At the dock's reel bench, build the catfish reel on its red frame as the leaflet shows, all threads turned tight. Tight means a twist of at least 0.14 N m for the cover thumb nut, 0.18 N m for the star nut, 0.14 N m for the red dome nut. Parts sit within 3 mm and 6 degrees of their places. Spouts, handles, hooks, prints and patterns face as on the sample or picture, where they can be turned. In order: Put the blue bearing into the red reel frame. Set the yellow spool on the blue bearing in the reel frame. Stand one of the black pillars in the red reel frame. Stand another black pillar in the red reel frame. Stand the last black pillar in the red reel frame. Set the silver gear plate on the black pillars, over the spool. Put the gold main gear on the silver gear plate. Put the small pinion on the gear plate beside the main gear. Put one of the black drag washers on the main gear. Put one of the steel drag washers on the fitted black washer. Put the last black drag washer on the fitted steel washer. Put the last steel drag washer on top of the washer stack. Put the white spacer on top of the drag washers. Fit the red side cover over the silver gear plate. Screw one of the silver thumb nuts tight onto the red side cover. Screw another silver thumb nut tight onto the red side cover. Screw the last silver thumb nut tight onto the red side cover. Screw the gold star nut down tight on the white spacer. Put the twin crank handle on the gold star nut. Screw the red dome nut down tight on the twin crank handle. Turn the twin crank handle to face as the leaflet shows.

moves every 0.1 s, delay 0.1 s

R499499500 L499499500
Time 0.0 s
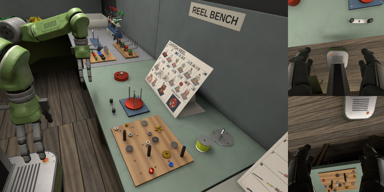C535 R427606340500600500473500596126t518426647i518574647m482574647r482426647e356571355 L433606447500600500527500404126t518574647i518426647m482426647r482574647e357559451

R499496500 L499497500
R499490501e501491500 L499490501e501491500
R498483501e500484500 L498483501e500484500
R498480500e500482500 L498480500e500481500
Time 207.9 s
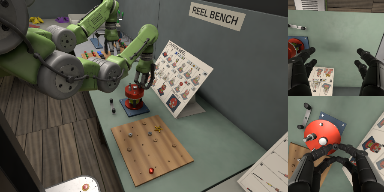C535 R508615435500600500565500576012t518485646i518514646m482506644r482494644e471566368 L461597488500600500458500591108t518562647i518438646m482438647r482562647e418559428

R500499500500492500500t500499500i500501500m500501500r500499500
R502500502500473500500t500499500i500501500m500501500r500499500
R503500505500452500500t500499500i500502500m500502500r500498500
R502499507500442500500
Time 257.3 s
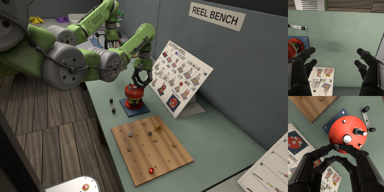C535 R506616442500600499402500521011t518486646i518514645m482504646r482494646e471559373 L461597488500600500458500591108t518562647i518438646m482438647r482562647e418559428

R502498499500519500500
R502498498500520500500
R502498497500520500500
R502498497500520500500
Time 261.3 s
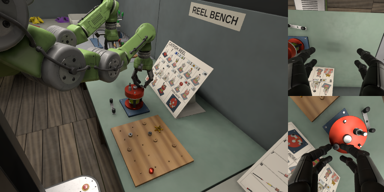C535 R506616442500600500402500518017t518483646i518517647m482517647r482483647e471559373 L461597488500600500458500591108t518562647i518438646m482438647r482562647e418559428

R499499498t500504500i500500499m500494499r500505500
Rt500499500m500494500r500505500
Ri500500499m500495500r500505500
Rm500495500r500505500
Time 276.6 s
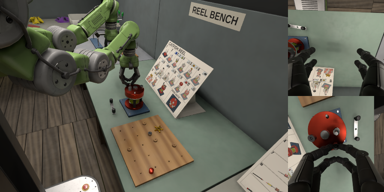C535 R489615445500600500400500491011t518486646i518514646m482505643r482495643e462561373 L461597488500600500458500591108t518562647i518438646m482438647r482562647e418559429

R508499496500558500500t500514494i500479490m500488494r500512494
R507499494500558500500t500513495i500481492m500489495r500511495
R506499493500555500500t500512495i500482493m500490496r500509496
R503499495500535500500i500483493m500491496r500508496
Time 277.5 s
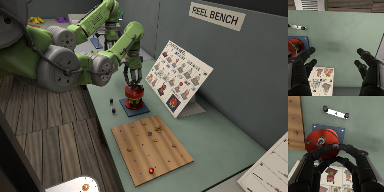C535 R493615443500600500444500583012t518486646i518514646m482506643r482494643e465563372 L461597488500600500458500591108t518562647i518438646m482438647r482562647e418559429

R499499499500498500500t500502499i500497499m500499499r500501499
R499499500500492500500t500499500i500501500m500501500r500499500
R497499502501473500500t500499500i500501500m500501500
R494499503501454500500t500498500i500502500m500502500r500498500
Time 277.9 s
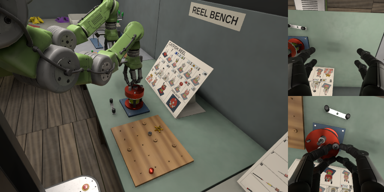C535 R493615444500600500436500577015t518484647i518515646m482507644r482493644e465563373 L461597488500600500458500591108t518562647i518438646m482438647r482562647e418559429

R491500503500444499500m500501500r500499500
R490500501500442499500
R490499499500442500500t500501500m500504501r500497501
R490499497500442500500t500501500m500506502r500494502
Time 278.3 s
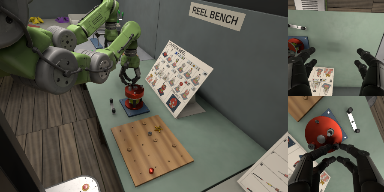C535 R489615445500600500400500506018t518483647i518517646m482508644r482492644e463561373 L461597488500600500458500591108t518562647i518438646m482438647r482562647e418559429

R491499496500442500500m500507502r500493502
R492500494500442500500
R493499493500442500500
R494499492500446500500r500498501
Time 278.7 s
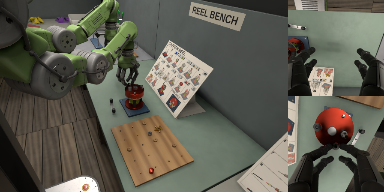C535 R486615444500600500431500428017t518483647i518517646m482515646r482485645e461561371 L461597488500600500458500591108t518562647i518438646m482438647r482562647e418559429

R497499494500466500500
R499500496500487500500m500501501
hold
hold
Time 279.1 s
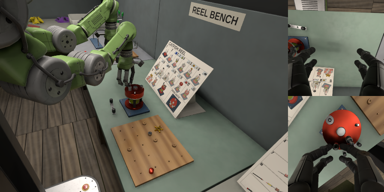C535 R485615442500600500466500406017t518483647i518517646m482516646r482484646e460561369 L461597488500600500458500591108t518562647i518438646m482438647r482562647e418559429

R499499499500503500500t500503500i500498500m500498500r500502500
R500499500500508500500t500503499i500496499m500496499r500504499
R501499503500527500500t500511496i500485495m500485494r500514495
R504499504500547500500t500517492i500476489m500476489r500523489
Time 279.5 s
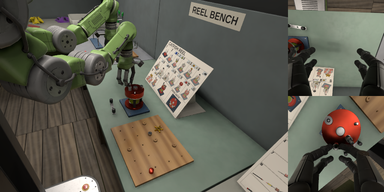C535 R485615443500600500457500410015t518485647i518516646m482514646r482486646e460561370 L461597488500600500458500591108t518562647i518438646m482438647r482562647e418559429

R506498505500556500500i500478489m500480490
R507498504501558500500i500479490m500487494r500513494
R508498502501558500500t500514494i500481491m500489495r500511495
R509498500500558500500i500482492m500490496r500510496
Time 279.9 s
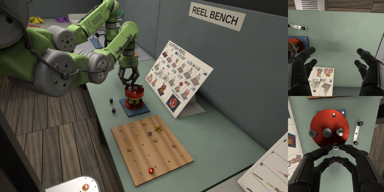C535 R488615445500600500404500471011t518486646i518514646m482505643r482494643e462561372 L461597488500600500458500591108t518562647i518438646m482438647r482562647e418559429

R509498498500558500500t500513495i500482493m500491496r500509496
R508498496500558499500t500512495i500483493m500492496
R507498494500558499500t500511496i500484494m500493497r500508497
R506499493500555500500t500510496i500485494m500494497r500506497
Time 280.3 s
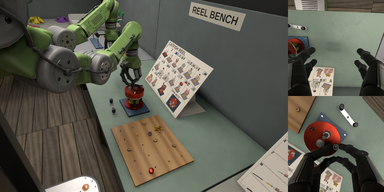C535 R492615445500600500415500553012t518486646i518514646m482505643r482494643e464562373 L461597488500600500458500591108t518562647i518438646m482438647r482562647e418559428

R503499495500534500500i500487495m500495498r500505498
R501498497500512500500t500509497i500488496m500497499r500504499
Rt500508497i500489496m500498499r500503499
R500499499t500507497i500490496m500498499r500502499
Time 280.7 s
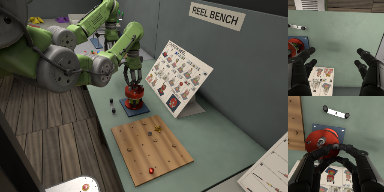C535 R493615443500600500444500583012t518486647i518515647m482506644r482493644e464564372 L461597488500600500458500591108t518562647i518438646m482438647r482562647e418559429

Rt500505498i500493497m500499499r500501499
R499499499500498500500t500502499i500497499m500499500r500501500
R499499500500493500500t500499500i500501500m500500501r500499500
R497499502500473500500i500501500m500501500r500499500
R494499504500453500500t500498500i500502500m500502500r500498500
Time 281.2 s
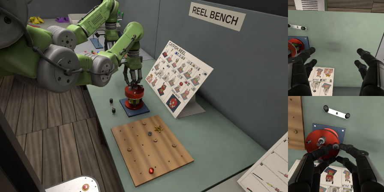C535 R493615444500600500440500580014t518485647i518515647m482507644r482492644e464563372 L461597488500600500458500591108t518562647i518438646m482438647r482562647e418559429

R491499503500444500500i500502500r500498500
R490499501500443500500
R490500499500442500500i500501500m500504501r500496501
R490499497500441500500i500499500m500506502r500495502
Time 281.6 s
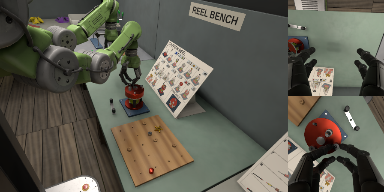C535 R490615445500600500401500517018t518483647i518518647m482509644r482490644e463562373 L461597488500600500458500591108t518562647i518438646m482438647r482562647e418559429

R491499495500442500500i500499500m500507502r500494502
R492499494500442500500
R493500493500442500500
R495499492500446500500
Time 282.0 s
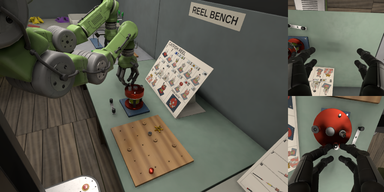C535 R486615444500600500423500436018t518483647i518517647m482515646r482485646e461561371 L461597488500600500458500591108t518562647i518438646m482438647r482562647e418559429

R497499494500466500500
hold
R499499498500498500500m500501501r500499501
hold
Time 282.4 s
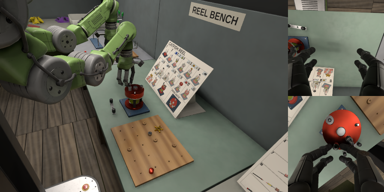C535 R485615442500600500465500406018t518483647i518517647m482516646r482484646e460562369 L461597488500600500458500591108t518562647i518438646m482438647r482562647e418559429

Rm500501500r500499500
Rt500503500i500497500m500497500r500503500
R500499499500502500500t500504499i500495498m500494498r500506498
R500499500500508500500t500511496i500484494m500483494r500516494
R501499502501527500500t500518492i500475488m500475488r500525488
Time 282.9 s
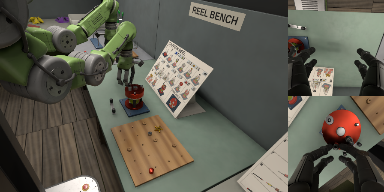C535 R485615442500600500463500407014t518484647i518515646m482513646r482487646e460561370 L461597488500600500458500591108t518562647i518438646m482438647r482562647e418559429

R504499505501546500500t500518492i500475488m500479489r500521489
R506499505500556500500i500477490m500485493r500515493
R507498504500558500500t500514494i500480492m500488495r500512495
R508499502500559500500t500512495i500483493m500491496r500509496
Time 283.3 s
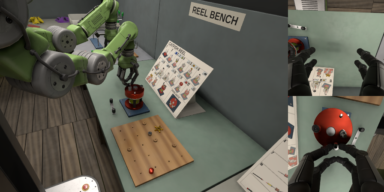C535 R487615445500600500413500451011t518486646i518514646m482505643r482494643e461562372 L461597488500600500458500591108t518562647i518438646m482438647r482562647e418559429

R509499500500558500500t500510496i500485494m500493497r500507497
R509499498500558500500t500509497i500487495m500495498r500505498
R508499496500558499500t500507497i500488495m500496498r500504498
R508499494500558499500i500490496m500498499r500502499
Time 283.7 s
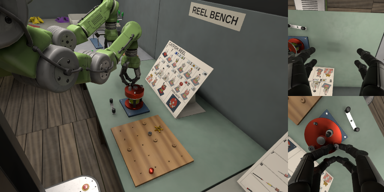C535 R491615445500600500406500534012t518486646i518514646m482506644r482494644e463562373 L461597488500600500458500591108t518562647i518438646m482438647r482562647e418559429

R506499493501554500500t500506498i500491497m500499500r500501500
R504499495501535500500i500492497m500499500r500501500
R501499497500513500500
Rt500505498m500499499r500501499
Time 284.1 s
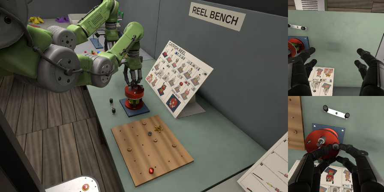C535 R493615443500600500444500583013t518485647i518514646m482507644r482493644e464564372 L461597488500600500458500591108t518562647i518438646m482438647r482562647e418559429

Ri500493498m500500499r500500499
Rt500503499i500495499m500501500r500499500
R499499499500498500500t500501499i500498499m500500501r500500501
R499499500500492500500t500499500i500501500
R497499502500473500500t500499500i500501500m500501500r500499500
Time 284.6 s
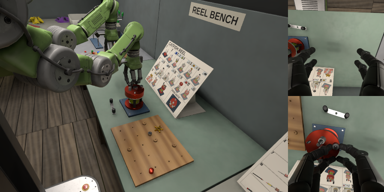C535 R493615443500600500444500583014t518485647i518515647m482508644r482492644e464564372 L461597488500600500458500591108t518562647i518438646m482438647r482562647e418559429

R494499503500454500500t500498500i500502500m500502500r500498500
R491499503500444500500i500502500
R490500501500442500500m500502500r500498500
R490499499500442500500t500501500m500505501r500496501
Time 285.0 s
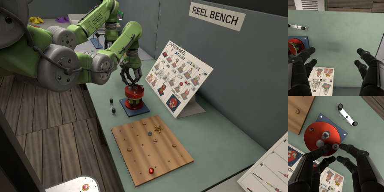C535 R491615445500600500407500538018t518483647i518517647m482509645r482491645e464562373 L461597488500600500458500591108t518562647i518438646m482438647r482562647e418559429

R490499498500442500500t500501500i500499500m500506501r500495501
R491499496500442500500i500499500m500506501r500495501
R492499494500442500500m500504501r500496501
R493499492500442500500
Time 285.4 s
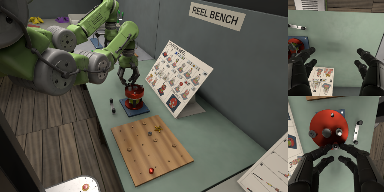C535 R487615445500600500411500454018t518483647i518517647m482514646r482486646e461562372 L461597488500600500458500591108t518562647i518438646m482438647r482562647e418559428

R494500491500445500500r500498501
R497499494500465500500
R499499497
hold
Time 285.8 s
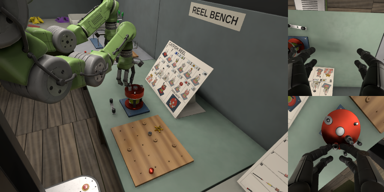C535 R485615442501600500464500407017t518483647i518517647m482516646r482484647e460562369 L461597488500600500458500591108t518562647i518438646m482438647r482562647e418559429

hold
R499499499500502500500t500503500i500497500m500498500r500503500
R500499500500507500500t500504498i500494498m500495498r500505498
R501499502501527500500t500511496i500484494m500485494r500516494
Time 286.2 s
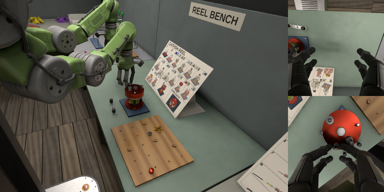C535 R485615442501600500465500406017t518484647i518516647m482516646r482484647e460562370 L461597488500600500458500591108t518562647i518438646m482438647r482562647e418559429

R504499504501547500500t500517492i500475488m500477489r500524488
R506499505500556500500t500517492i500475487m500479490r500521489
R507499504500558500500i500476489m500485493r500515493
R508498502500558500500t500515494i500478490m500487494r500513494
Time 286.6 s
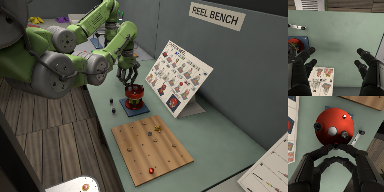C535 R486615444500600500419500441011t518486646i518514646m482506642r482495643e461562372 L461597488500600500458500591108t518562647i518438646m482438647r482562647e418559429

R509498500501558500500i500479491m500488495r500512495
R509498498501559500500t500514495i500480491m500489495r500511495
R508498496500559500500t500512495i500481492m500491496r500509496
R507499495500558500500t500510496i500484493m500493497r500507497
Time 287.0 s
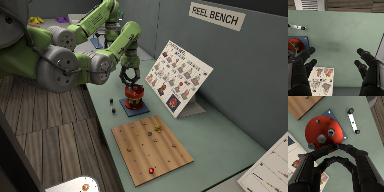C535 R490615445500600500403500524011t518486646i518514646m482506643r482495643e463563373 L461597488500600500458500591108t518562647i518438646m482438647r482562647e418559428

R506499494500554500500t500509497i500487495m500496499r500505498
R503499495500534500500t500508497i500489496m500498499r500503499
R501499497500512500500t500507497i500490496m500499499r500501499
R500499498500502500500t500506498i500492497m500500499r500500499
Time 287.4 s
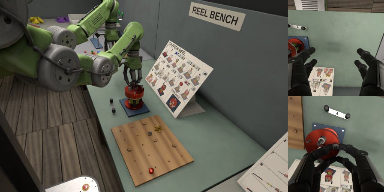C535 R493615443500600500443500582012t518486647i518514646m482506644r482494644e464564372 L461597488500600500458500591108t518562647i518438646m482438647r482562647e418559429

Rt500505498i500493497m500501500r500499500
Rt500504498i500495498
R499499499500498500500t500501499i500498499
R499499500500492500500t500499500i500501500
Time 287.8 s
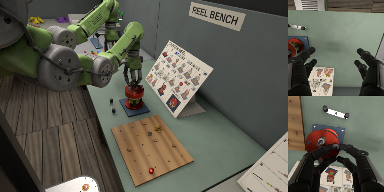C535 R493615443500600500444500583013t518485646i518515647m482508644r482493644e464564372 L461597488500600500458500591108t518562647i518438646m482438647r482562647e418559429

R497499502500473500500t500499500m500501500r500499500
R494499504500454500500t500498500i500502500m500502500r500498500
R491499503500444500500
R490499501501442500500
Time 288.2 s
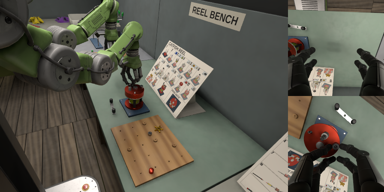C535 R491615445500600500412500547017t518483647i518517647m482509644r482492644e464563373 L461597488500600500458500591108t518562647i518438646m482438647r482562647e418559429

R490499499501442500500m500504501r500496501
R490499497500442500500m500505502r500494502
R491499496500442500500t500501500m500506502r500494502
R492499494500442500500m500504502r500495502
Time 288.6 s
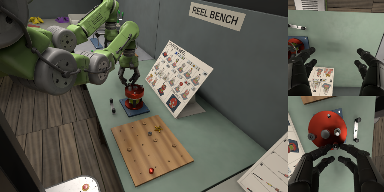C535 R487615445500600500407500464019t518482647i518517647m482513645r482487645e462562373 L461597488500600500458500591108t518562647i518438646m482438647r482562647e418559429

R493500492500442500500m500503501
R495499492500446500500
R497499494500466500500
R498499497500487500500
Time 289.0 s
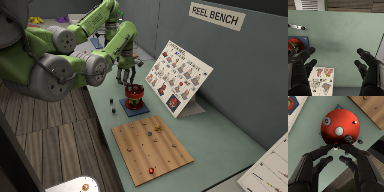C535 R485615442500600500461500408018t518483647i518517647m482516646r482484647e460562370 L461597488500600500458500591108t518562647i518438646m482438647r482562647e418559429

hold
hold
R500499499501503500500t500503500i500497500m500498500r500503500
R500499499501508500500t500503499i500495499m500496499r500504499
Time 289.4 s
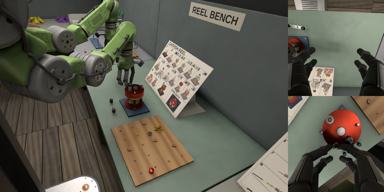C535 R485615442500600500465500406018t518483647i518517647m482517646r482484647e460562370 L461597488500600500458500591108t518562647i518438646m482438647r482562647e418559429

R502499502500527500500t500511495i500484493m500484494r500516493
R504499505500547500500t500518491i500474487m500475488r500525487
R506499505500556500500t500519491i500474487m500477488r500523488
R507499503500558500500m500484492r500517492
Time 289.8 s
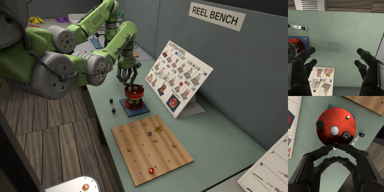C535 R486615444500600500426500433011t518486645i518514646m482506643r482495642e461562371 L461597488500600500458500591108t518562647i518438646m482438647r482562647e418559429

R508498502500558500500t501517492i500476488r500515492
R508498500500558500500t501516493i500477489m500486493r500514493
R508498498500558499500r500513493
R508498496500558499500t500515494i500479491m500487494r500512494
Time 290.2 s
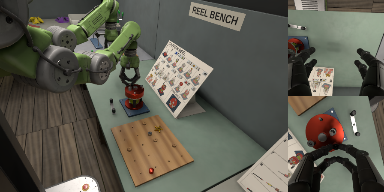C535 R490615445500600500401500513011t519486646i518514646m482506643r482495642e463562373 L461597488500600500458500591108t518562647i518438646m482438647r482562647e418559428

R507498494500558500500t500514494m500488494
R506499493500555500500i500480491m500489495r500511495
R503499494500535500500t500513494i500481492m500490495r500510495
Rt500512495i500483493m500491496r500509496
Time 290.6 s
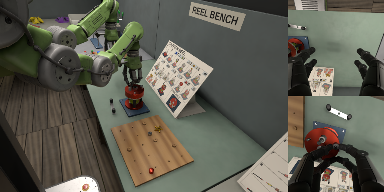C535 R493615444500600500441500581011t519486646i518514646m482506643r482495643e464564372 L461597488500600500458500591108t518562647i518438646m482438647r482562647e418559428

Rm500492496r500508496
Rt500511496i500484494m500492497r500507497
Rt500508497i500488496m500494498r500505498
R499499499500498500500t500503499i500496499m500498499r500502499
R499499500500493500500t500500499i500501500m500500499r500499500
